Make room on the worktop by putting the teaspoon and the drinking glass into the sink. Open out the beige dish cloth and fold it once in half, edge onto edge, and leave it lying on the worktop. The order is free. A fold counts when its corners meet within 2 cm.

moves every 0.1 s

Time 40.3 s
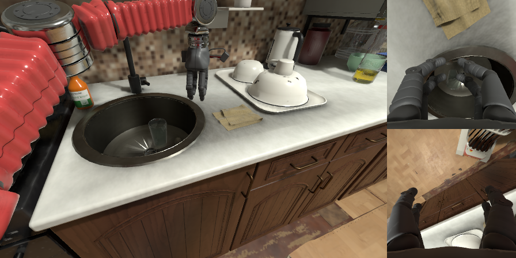C536 R597530287500600499401500516126t518426647i518574647m482574647r482426646e628496215 L504561385500600501481501402021t518518646i518481646m482482646r482518646e439512335

L528507486499544501500
L528510486500544500500e518504502
L528512486500543500500
L527512486500541500500
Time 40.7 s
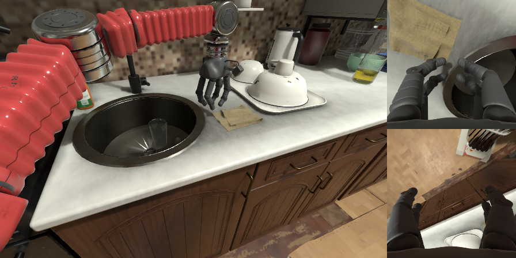C536 R597530287500600499401500516126t518426647i518574647m482574647r482426646e628496215 L516566379499600500425500434021t518519646i518482647m482481647r482519647e448515336

L521511489500532500500
L515507492500523499500
L507503495500512499500
hold
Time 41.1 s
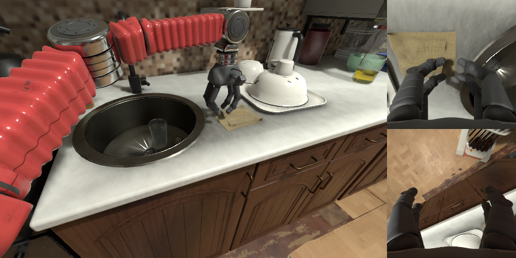C536 R597530287500600499401500516126t518426647i518574647m482574647r482426646e628496215 L523570376500600500407500464021t518519646i518482647m482481647r482519647e452518336

hold
L500506500499500500500
L501513500
L500514500499500499500
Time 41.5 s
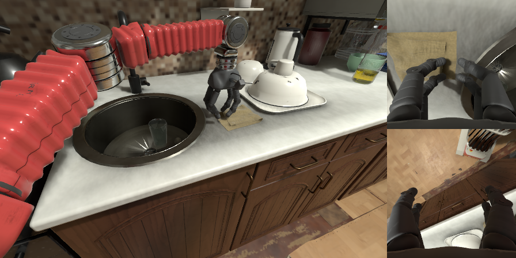C536 R597530287500600499401500516126t518426647i518574647m482574647r482426646e628496215 L523573376500600499407499464021t518519646i518482647m482481647r482519647e452520337

L499510500e497502501
L499507499
L500505499
L500503499
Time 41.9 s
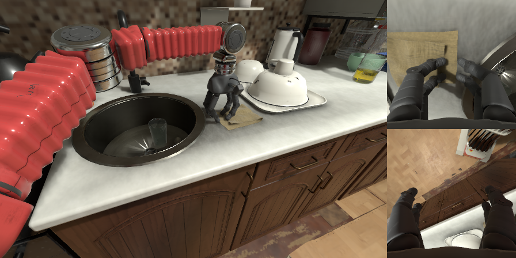C536 R597530287500600500401500516126t518426647i518574647m482574647r482426646e628496215 L523577376501600499407501464021t518519646i518482646m482482646r482519647e451520337

hold
Li500499500
hold
L499501499t500499500i500501500m500501500r500498500
Lt500495500i500504500m500504500r500495500
hold
Lt500495500m500504500r500495500
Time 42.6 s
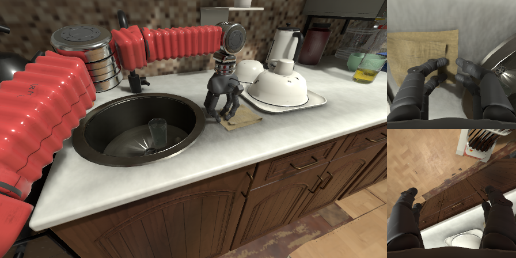C536 R597530287500600499401500516126t518426647i518574647m482574647r482426646e628496215 L523577376501600499407501464015t518515646i518484646m482484646r482515647e451520337

Lt500495500i500504500m500504500r500495500
Lt500495500m500504500r500495500
Lt500495500i500504500m500504500r500495500
Lt500495500i500504500m500504500r500495500
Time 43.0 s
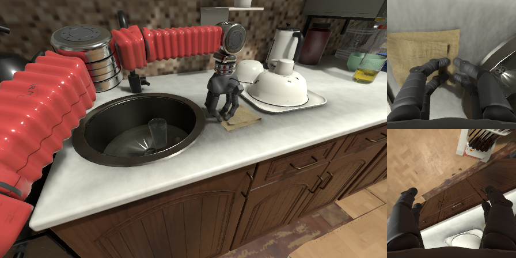C536 R597530287500600499401500516126t518426647i518574647m482574647r482426646e628496215 L523577376501600499407501464006t518509647i518488646m482488646r482510647e451520337

Lt500495500m500504500r500495500
Lt500495500i500504500m500505500r500494500
Lt500494499i500505500m500505500r500494499
Lt500494499m500506499r500493499
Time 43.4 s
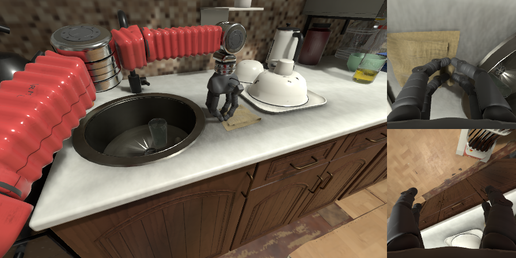C536 R597530287500600499401500516126t518426647i518574647m482574647r482426646e628496215 L523576376501600499407501464000t518504647i518491647m482489647r482507648e451520337

Lt500495500i500505500m500501499r500497499
Li500506500
hold
Li500508499
Lt500496498i500505498m500503499r500496499
Lt500491496i500511495m500509497r500490496
Lt500487493i500517491m500515493r500484492
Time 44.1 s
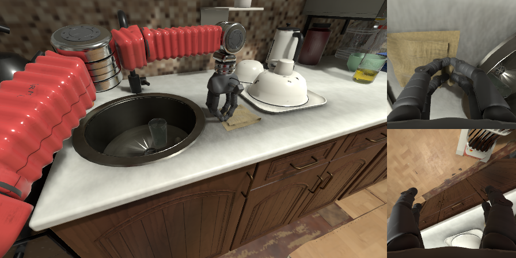C536 R597530287500600499401500516126t518426647i518574647m482574647r482426646e628496215 L523576376501600499407501464000t518502647i518492648m482489646r482505647e451520337

Lt500485492i500520489m500518491r500481490
Lm500518492
hold
Lr500482491
L499502500
hold
L499501499
L501495499
L505487498500500499500
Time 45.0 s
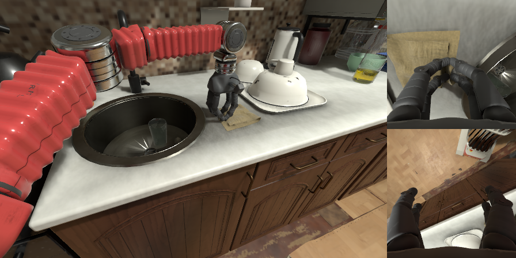C536 R597530287500600499401500516126t518426647i518574647m482574647r482426646e628496215 L524576376501600499407500464000t518502647i518492647m482489646r482505647e451520337

L517480495501500497500
L527478492503500494500i500521490
L536476489504500492500
L540475488504500491500e518490494
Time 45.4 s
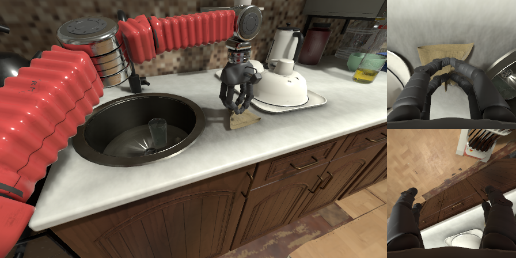C536 R597530287500600499401500516126t518426647i518574647m482574647r482426646e628496215 L537566373510599503407511465000t518502647i518492648m482489647r482505647e456517335

L542474488504500490500e519489493
L541474488504500490500e520490493
L541474489504500490500
L542474488504500490500
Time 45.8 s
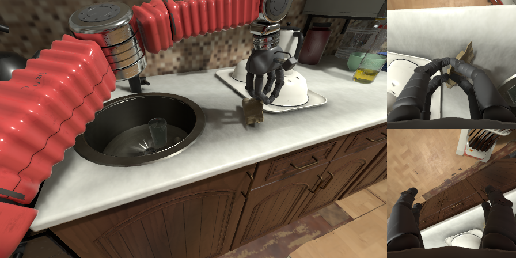C536 R597530286500600499401500516126t518426647i518574647m482574647r482426646e628496215 L555555368524597508410526466000t518502647i518492648m482489647r482505647e465513332

L540473488504500491500
L538470489504500491500m500518492
L535465490504500490500
L531461491504501490500e517486487
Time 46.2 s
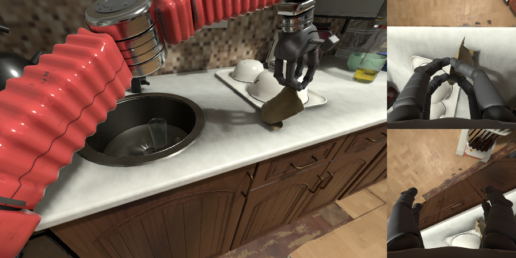C536 R597530286500600499401500516126t518426647i518574647m482574647r482426646e628496215 L570544364536593513413538467000t518502647i518492648m482489647r482505647e475509327

L525457493504501490500e512483486
L520454493504500490500
L513454495504500490500
L509453497504500490500
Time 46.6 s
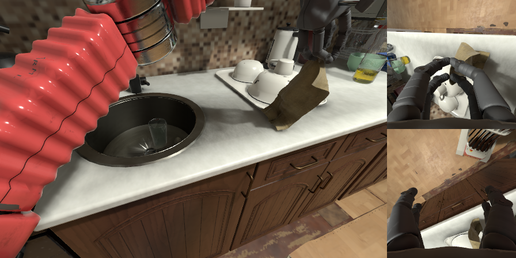C536 R597530287500600499401500516126t518426647i518574647m482574647r482426646e628496215 L580523362550585518421553471000t518502647i518492648m482489647r482505647e480503322

L503459498503500492500
L500469498502500494500
L500482499502500497500
hold
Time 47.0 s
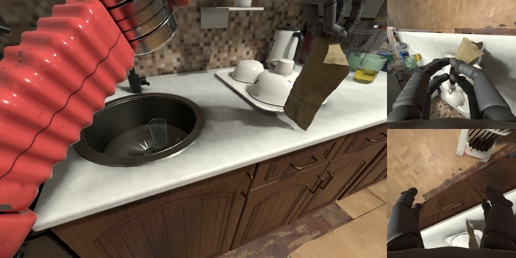C536 R597530287500600499401500516126t518426647i518574647m482574647r482426646e628496215 L581512362556580521425560472000t518502647i518492648m482489647r482504647e480499320

hold
hold
hold
hold
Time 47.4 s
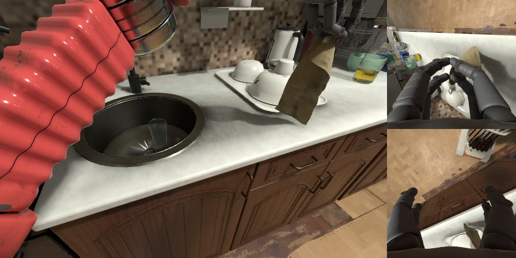C536 R597530287500600499401500516126t518426647i518574647m482574647r482426646e628496215 L581512362556580521425560472000t518502647i518492648m482489647r482504647e480499320

hold
L491506497498500503500
L481514495497500507500
L476518494497500510500e485499506
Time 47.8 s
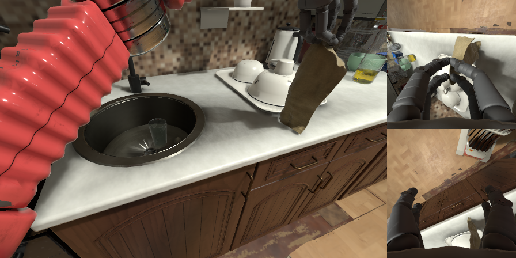C536 R597530287500600499401500516126t518426647i518574647m482574647r482426646e628496215 L576516361550584518421554471000t518502647i518492648m482489647r482505647e477499321

L474518492496500511500e486498505
L470518491495500512500e484500506
L466521491495500513500
L464522492495500514500
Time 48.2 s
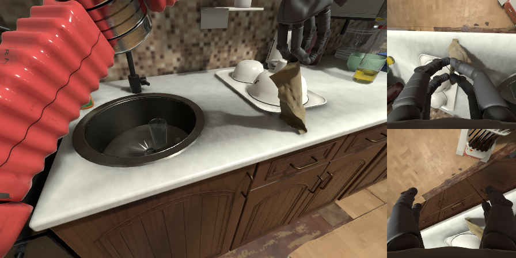C536 R597530287500600499401500516126t518426647i518574647m482574647r482426646e628496215 L562526357534593513413537468000t518502647i518492648m482489647r482505647e470499324

L465522491495500514500
L466523491494500514500
L467525491494500514500
L468528492495500514500e489505506
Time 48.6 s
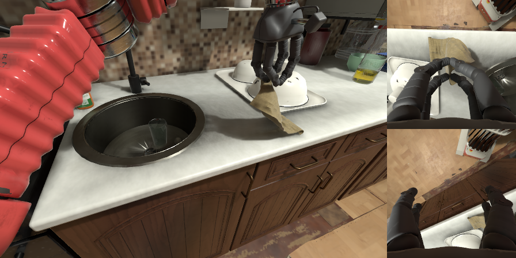C536 R597530287500600499401500516126t518426647i518574647m482574647r482426646e628496215 L547538353514599505407515465000t518502647i518492648m482489647r482505647e464502328

L470528492495500513500e489506506
L470529492496500511500e486509508
L471530493497500507500e478511509
L471531493e472512510
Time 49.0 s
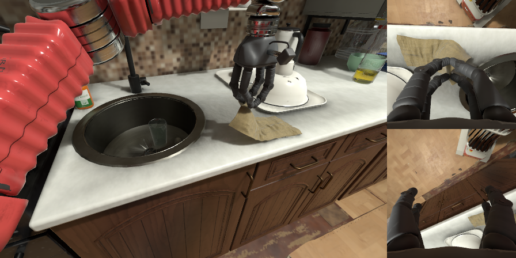C536 R597530287500600499401500516126t518426647i518574647m482574647r482426646e628496215 L534551350501600500406501465000t518502647i518492648m482489647r482505647e456505331

L472532492499500501500e467513509
L474530492
L476529493
L481524495
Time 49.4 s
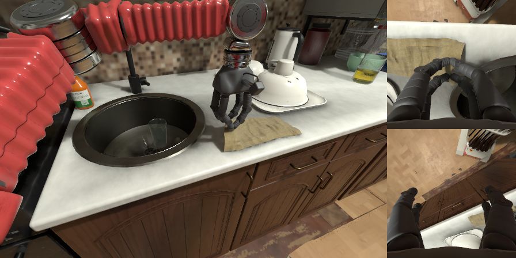C536 R597530287500600499401500516126t518426647i518574647m482574647r482426646e628496215 L524564348501600500406501465000t518502647i518492648m482489647r482505647e443511335

L485519496
L488516496
L488517496
L488516497
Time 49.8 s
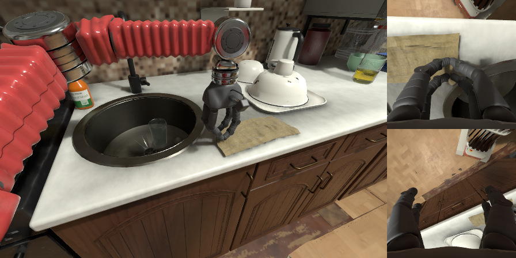C536 R597530287500600499401500516126t518426647i518574647m482574647r482426646e628496215 L518573346501600500406500465000t518502647i518492648m482489647r482505647e437516336

L489514497
L493508497e495502500
Le499497499
L500499499
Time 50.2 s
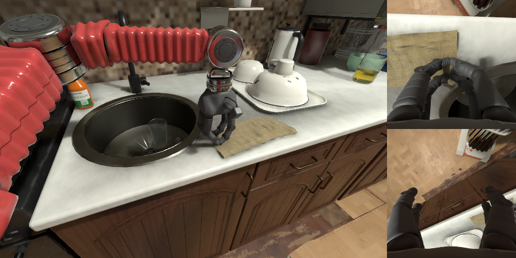C536 R597530287500600499401500516126t518426647i518574647m482574647r482426646e628496215 L515576346501600500406500465000t518502647i518492648m482489647r482505647e433517336

hold
hold
hold
R496503510500497500500t500504500i500497500m500497500r500504500 Lt500489494i500518491m500515493r500485492
R492507522500495500500t500507500i500493500m500493500r500507500 L499499499t500500497i500507495m500506496r500496496
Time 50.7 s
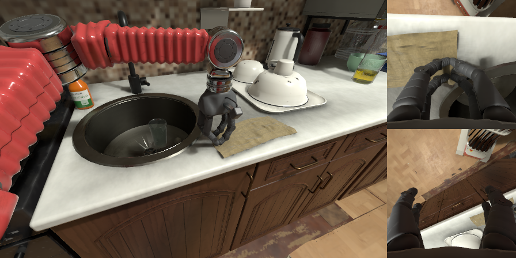C536 R596531288500600500401500515126t518427647i518573647m482573647r482427647e627496217 L515576346500600500406500465000t518502647i518492648m482489647r482505647e434517336

R489510530500494500500t500510500i500490500m500490500r500510500 L499498500t500513499i500494498m500495499r500510499
R489510530501493500500t500510500i500489500m500489500r500510500 L499496500t500517499i500489499m500491500r500514499
R489509529501493500500t500509500i500490500m500490500r500511500 L500492499m500490502r500516501
R489509529501493500500t500507500i500489500m500489500r500511500e489499525 L500487499m500493501r500509501
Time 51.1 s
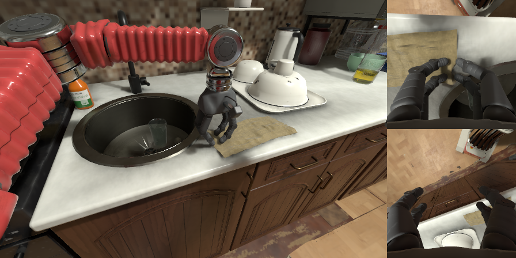C536 R592536301500600499400500505106t518439647i518560647m482560647r482439647e624496229 L515575346500600499406500465017t518517646i518484646m482483646r482516646e434516336

R489510530501493500500t500505500i500489500m500489500r500511500 L499478500m500498501
R489510530501493500500t500505500i500489500m500489500r500511500 L496469500
R489510529501493500500t500506500i500489500m500489500r500511500 L488463502i500499500
R489510530501493500500t500508500i500489500m500489500r500511500 L478462506
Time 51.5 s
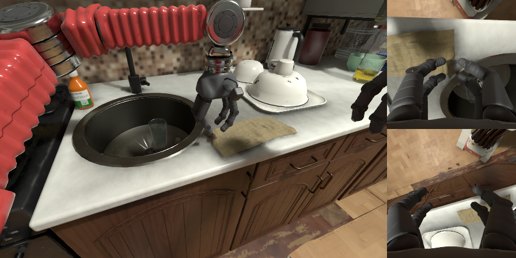C536 R587541315500600500400500494086t518446647i518548647m482548647r482452647e618497240 L513564347501600500406500465023t518520646i518481646m482481647r482520647e432512334

R489509530501493499500t500508500i500489500m500489500r500512500 L468468509e477490492
R489510530501493499500t500509500i500489500m500489500r500512500 L463475511e472493491
R489510529501493500500t500509500i500488500m500488500r500512500e482503525 L461478511
R489510530501493500500t500509500i500488500m500488500r500512500 L460479512
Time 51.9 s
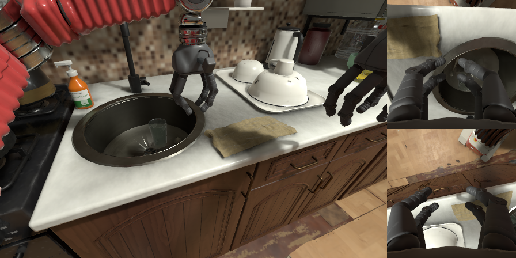C536 R583545326500600500401500485066t518455647i518537647m482537647r482464647e612499252 L500553351501600499406501465023t518520646i518481646m482481647r482520647e420509330

R489509530501493500500t500509500i500488500m500488500r500512500 L459479512
R490510529501493500500t500509500i500488500m500488500r500512500 L460480512
R490510529501493500500t500510500i500494500m500494500r500506500 L461479511
R489510529501493500500t500511500i500494500m500494500r500506500 L460478511e478496488
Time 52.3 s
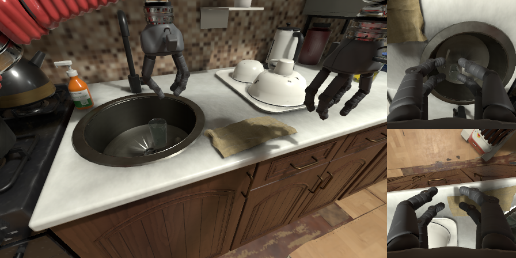C536 R579550341500600501404500473039t518468647i518522647m482522647r482478647e603503263 L481544357501600499406501465023t518520646i518481646m482481647r482520647e409510326

R489512529501493499500t500511500 L459479512e479491485
R490514527501493499500t500505499i500497499m500497499r500502499 L461480511e482489485
R491516526500493500500t500508497i500486495m500486495r500514495 L468483509e486491487
R491518527501493500500t500502500i500499500m500499500r500501500 L474486507e490494491
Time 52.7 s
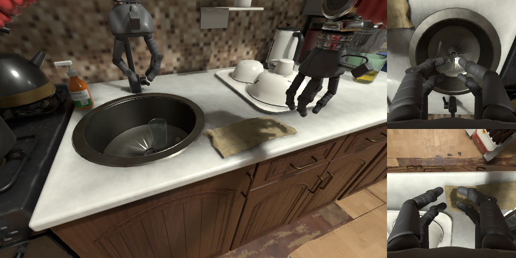C536 R574557354500600501407500463024t518478646i518517646m482517646r482483646e591509274 L465536362501600499406501465023t518520646i518481646m482481647r482520647e400506320

R491521525501493500500t500503501 L485492504
R492521523501493500500t500500501i500505502m500505502r500495502 L495496501
R493521519501494499500t500502501i500503501m500503501r500497501
R494517515501495499500t500501500r500498500
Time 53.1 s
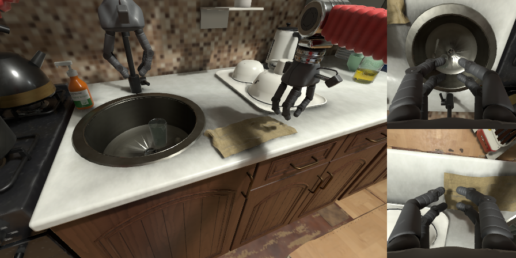C536 R571566364500600501411501454021t518480647i518517647m482517647r482483646e579518282 L461534363501600499406500465023t518520646i518481646m482481647r482520647e399506319

R496510509t500501500i500501500m500501500
hold
hold
hold
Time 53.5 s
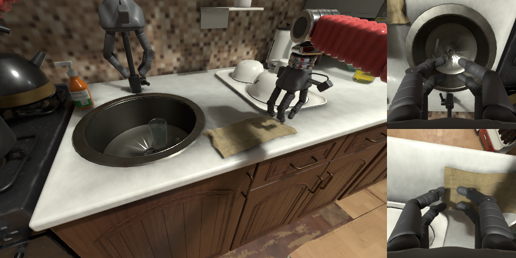C536 R570569366500600502412501452021t518481647i518518647m482518647r482482646e575521284 L461534363501600499406500465023t518520646i518481646m482481647r482520647e399506319

R501506500499499500500
R502514500
R501515500
R501509500499500500500
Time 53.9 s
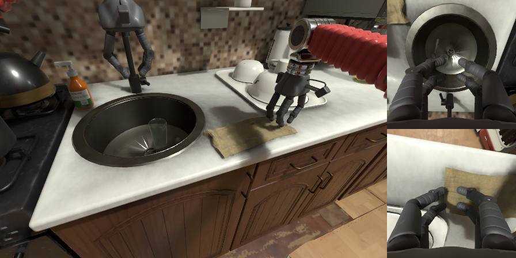C536 R571574366500600501413500451021t518481647i518518647m482518647r482481646e575524284 L461534363500600499406500465023t518520646i518481646m482481647r482520647e399506319

R500506499
R499507499
R500504499
hold
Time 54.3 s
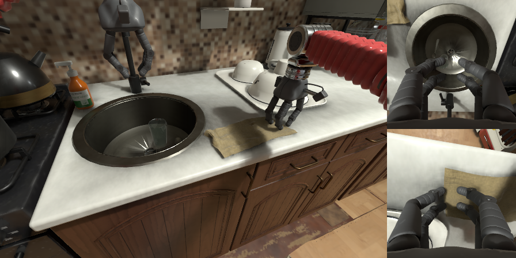C536 R571577367500600500413500451021t518481647i518518646m482518646r482481646e575525285 L461534363501600500406500465023t518520646i518481646m482481647r482520647e399506319

hold
hold
Rt500502500i500499500m500500501r500501500
Rt500505500i500496500m500496500r500505500
hold
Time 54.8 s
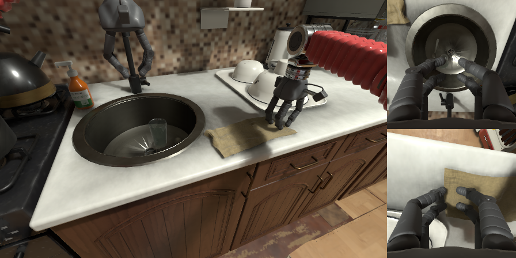C536 R571577367500600500413500451016t518484647i518516646m482516646r482483646e575525285 L461534363501600499406500465023t518520646i518481646m482481647r482520647e399506319

Rt500505500m500496500
Rt500505500i500496500m500496500r500505500
Rt500505500
Rt500505500i500496500m500496500r500505500
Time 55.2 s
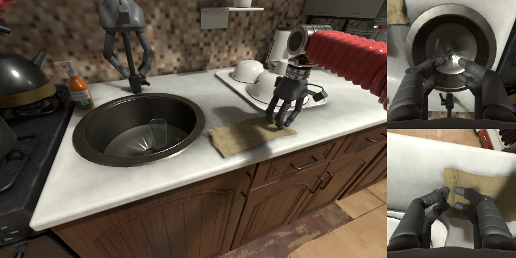C536 R571577367500600500413500451007t518490647i518513646m482513646r482488646e575525285 L461534363501600499406500465023t518520646i518481646m482481647r482520647e399506319

Rt500505500i500496500m500496500r500505500
Rt500505500i500496500r500505500
Rt500505500i500496500m500496500r500505500
Rt500505500i500495500m500496500r500505500
